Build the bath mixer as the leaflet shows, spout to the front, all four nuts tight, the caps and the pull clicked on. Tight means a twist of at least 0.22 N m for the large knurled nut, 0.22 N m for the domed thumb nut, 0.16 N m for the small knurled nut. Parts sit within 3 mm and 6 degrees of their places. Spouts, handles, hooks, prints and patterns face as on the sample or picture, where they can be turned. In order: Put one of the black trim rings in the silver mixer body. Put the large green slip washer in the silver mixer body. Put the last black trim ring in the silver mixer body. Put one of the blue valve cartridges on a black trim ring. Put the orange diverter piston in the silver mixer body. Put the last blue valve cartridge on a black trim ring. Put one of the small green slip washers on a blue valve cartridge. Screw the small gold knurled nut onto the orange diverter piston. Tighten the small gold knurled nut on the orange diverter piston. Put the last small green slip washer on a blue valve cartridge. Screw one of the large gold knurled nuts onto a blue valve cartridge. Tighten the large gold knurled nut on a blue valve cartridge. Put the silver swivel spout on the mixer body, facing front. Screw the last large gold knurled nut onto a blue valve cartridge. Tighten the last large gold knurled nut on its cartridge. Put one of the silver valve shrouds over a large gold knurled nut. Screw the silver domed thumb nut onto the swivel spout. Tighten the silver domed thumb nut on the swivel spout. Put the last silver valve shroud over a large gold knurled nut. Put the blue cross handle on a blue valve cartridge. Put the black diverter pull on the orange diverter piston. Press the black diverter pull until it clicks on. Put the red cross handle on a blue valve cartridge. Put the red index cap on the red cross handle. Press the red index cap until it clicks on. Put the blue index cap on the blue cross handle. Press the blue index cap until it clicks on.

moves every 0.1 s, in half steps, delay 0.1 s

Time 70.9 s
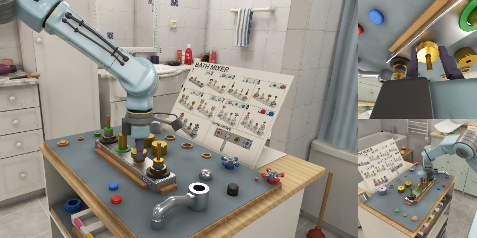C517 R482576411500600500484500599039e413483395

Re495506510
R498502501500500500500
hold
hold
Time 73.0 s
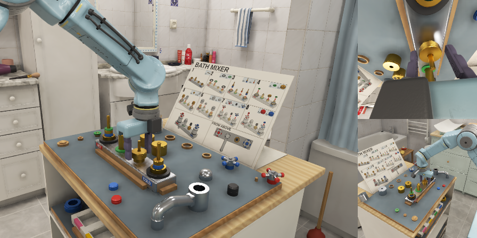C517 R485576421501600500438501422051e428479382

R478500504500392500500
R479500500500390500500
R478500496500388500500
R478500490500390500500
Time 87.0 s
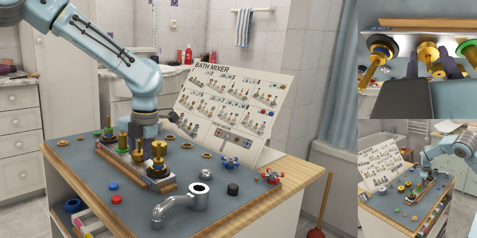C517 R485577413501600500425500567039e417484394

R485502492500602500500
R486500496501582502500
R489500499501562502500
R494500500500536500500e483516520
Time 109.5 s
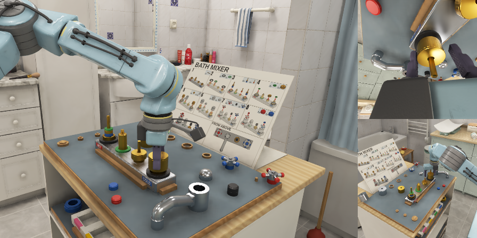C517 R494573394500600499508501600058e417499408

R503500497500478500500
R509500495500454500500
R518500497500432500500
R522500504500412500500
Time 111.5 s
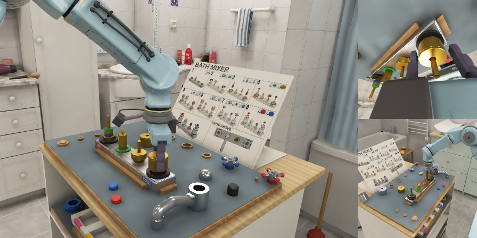C517 R493573406500600500530500405058e433477375

R481500485500390500500e501486468
R484500480500390500500
R487500479500390500500
R493500475500392500500
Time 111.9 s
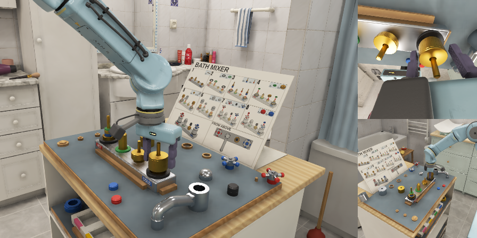C517 R488573402500600500595500468058e434473365

R499500475500390500500
R503500474500390500500
R508500477500394500500
R513500480500396500500
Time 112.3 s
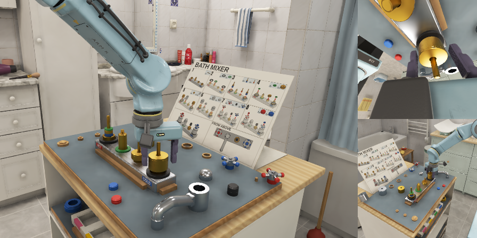C517 R489573397500600500588500548058e438472357

R516500483500396500500
R519500486500396500500
R522500489501398502500
R523500493501400502500
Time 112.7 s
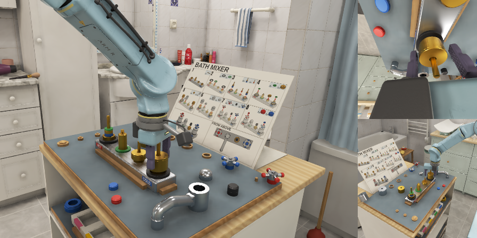C517 R492573394501600500537500593058e441473352

R519500501500418500500
R512500507500440500460
R506500507500466500460
R502500501502490499460
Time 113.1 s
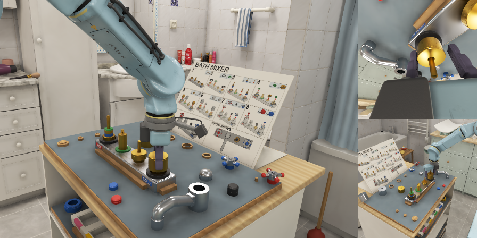C517 R496572394500600500482500598052e447475347

R501500502500500500460
R500500500500500500490
R500500500500500500490
R500500500500502500490
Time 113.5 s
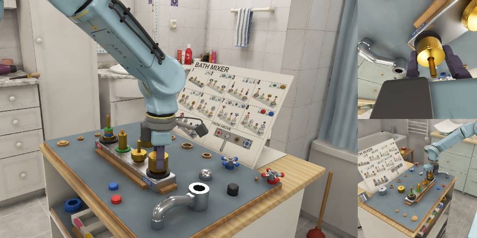C517 R496573394500600500480500598046e447476347

hold
hold
R496502499500520500500
R491502498500544500500
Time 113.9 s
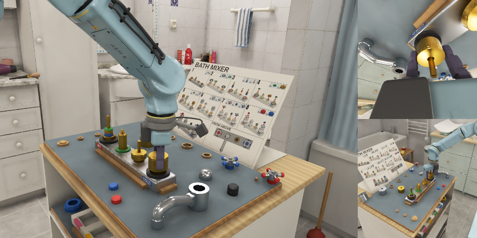C517 R496573394500600500483500599046e447476347

R485502500500570500500
R482502503500590500500
R481502508500600500500
R483502511500604500500
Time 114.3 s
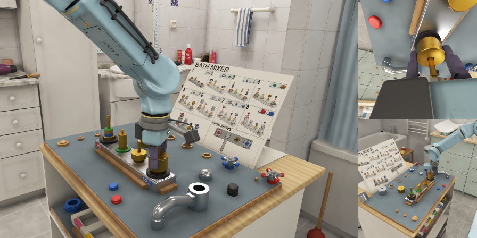C517 R493573395500600500538500592046e443474350

R486502515500606500500
R488502516500606500500
R491502519500606500500
R496502522500608500500
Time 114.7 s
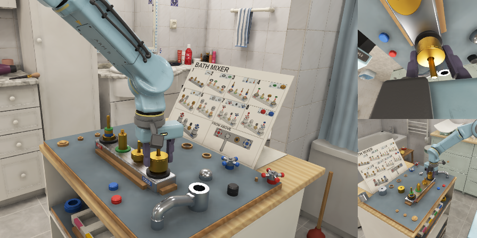C517 R489573398500600500593500537046e438473357

R501502523500610500500
R504502522500610500500e483508542
R510502520500610500500e484510544
R514502519500612500500
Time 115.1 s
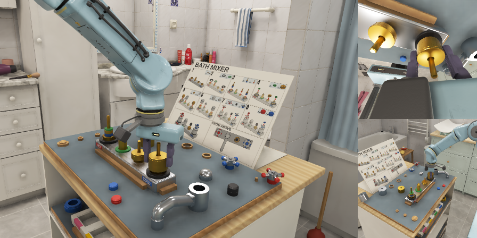C517 R490573403500600500590500456046e435473365

R517502514500610500500
R520502511500608500500
R523502506500612500500
R523502501500612500500
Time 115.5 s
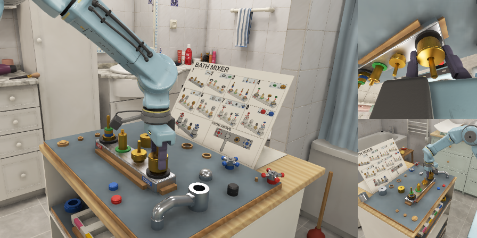C517 R493573406500600500528500404046e432476373

R522502498500612500500
R521502494500610500500
R519502488500610500500
R516502485500608500500
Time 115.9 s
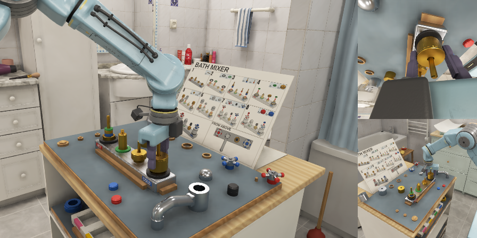C517 R498573405500600500447500415046e431480381

R513502481500610500500
R510502478500608500500
R506502477500610500500
R501502477500610500500e482522539
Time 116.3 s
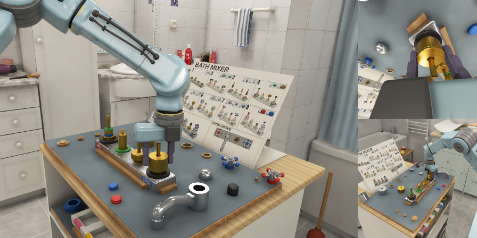C517 R500573401500600500401500483046e429484387

R496502478500608500500e479524542
R492502479500612500500
R486502481500610500500
R485502484500610500500
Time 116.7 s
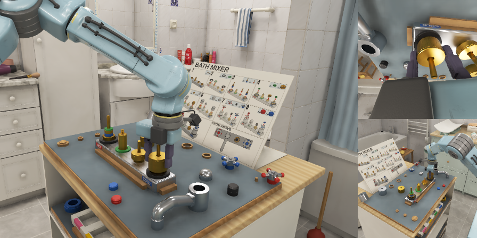C517 R499573396501600500428501569046e423490398

R482502489501606502500
R481502493500598500500
R484502496500582500500
R487502500500562500512
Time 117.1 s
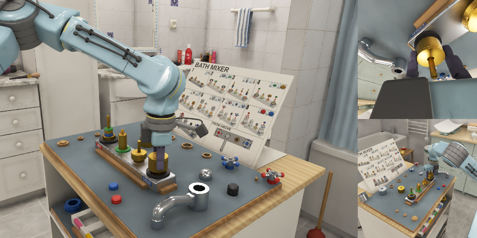C517 R496573394500600500486500599046e419495405

R492502500500536500500
R498502501500514500500
hold
R500500500
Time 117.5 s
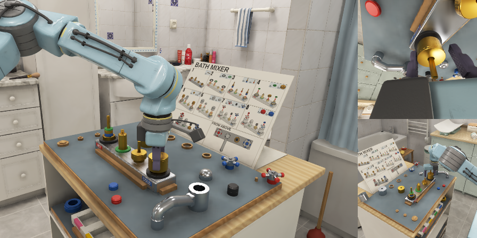C517 R494573394500600499510500600058e417499408

hold
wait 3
R503500497500478500500
R509500495500454500500
R516500497500432500500
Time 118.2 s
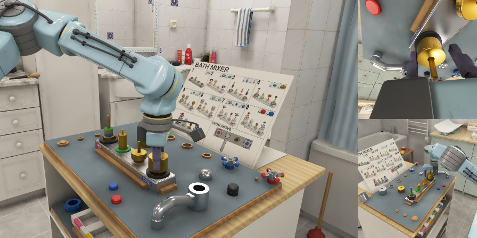C517 R494573394500600500503500600058e417498408

R520500503500412500500
R521498508500398500500
R521498515500392500500
R518500520500390500500
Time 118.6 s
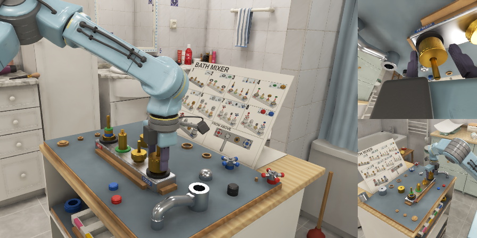C517 R498573394500600499443501582058e422491400

R513500521500392500500
R507500523500390500500
R502500527500390500500
R497500526500390500500
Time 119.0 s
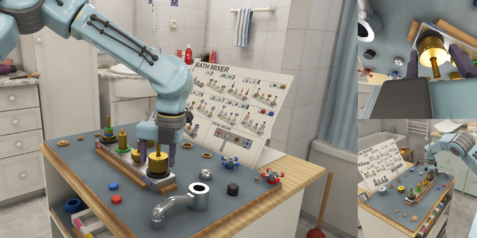C517 R501573399501600500401501513058e428486391

R492498523500392500500
R487500520501390502500
R483500520500390500500
R479500515500392500500
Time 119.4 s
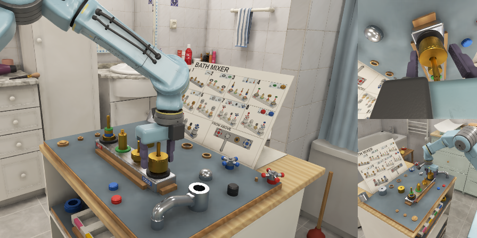C517 R500573404500600500424500435058e431482384

R476500509500390500500
R476500505500390500500
R475500501500390500500
R475500495500392500500
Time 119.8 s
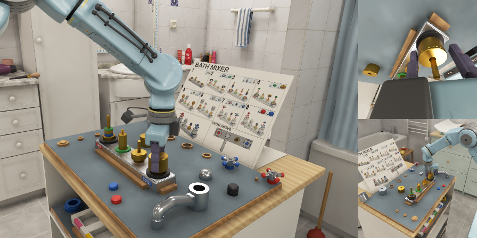C517 R495573407500600500497500400058e432478377

R478500488500392500500
R479500485500390500500
R482500482500390500500
R487498479500390500500
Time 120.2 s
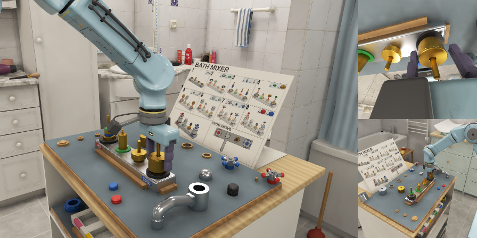C517 R490573405500600500572500431058e434475369

R493500475500392500500e507492467
R498500473500392500500
R501500475500390500500
R508500477500394500500
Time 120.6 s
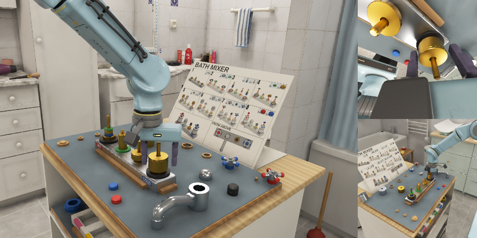C517 R488573400500600500600500508058e436473361

R512500478500394500500
R516500483500396500500
R519500486501394502500
R522502489501398502500
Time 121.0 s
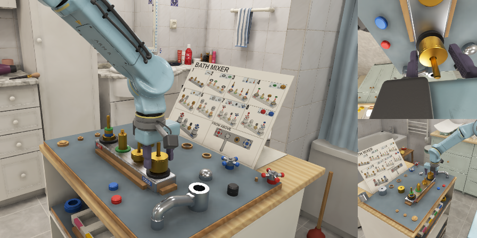C517 R491573395501600500563500578058e440473353

R523502493500402500500
R517500501500418500500
R512500507500438500460
R508500506500468500460
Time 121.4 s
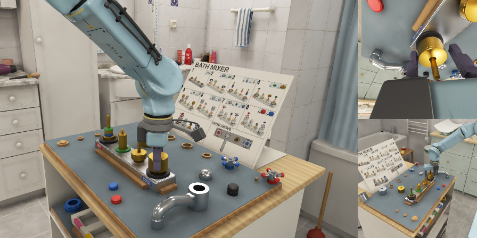C517 R495573394500600500491500600058e447476347

R503500503500490500460
R500500500500500500490
R500500500500502500490
R500500500500502500490
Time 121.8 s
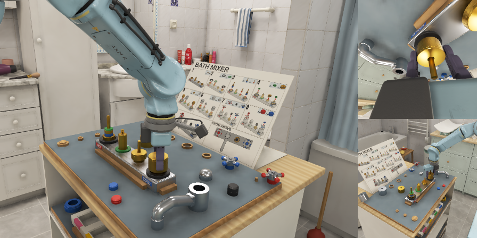C517 R496573394500600500482500598046e447476347

hold
hold
hold
R496500499500520500500
R492502500500544500500
